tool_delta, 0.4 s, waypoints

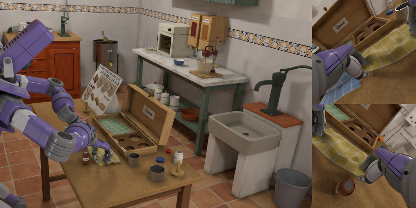R -211 851 1398, 0 100 0, 83 0 56, 22, tips 15 28 124, 21 65 125, 4 65 125, -13 66 121. L -306 853 1570, 6 100 3, -86 7 -51, 22, tips 15 -28 124, 21 -65 125, 4 -65 125, -13 -66 122. Base. Camera 877, 3 35 93, 100 -8 0

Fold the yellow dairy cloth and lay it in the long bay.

R501504497503500502501t500500500i500500500m500499500r500500500 L500496497494500500501t500500500i500500500m500500500r500499500
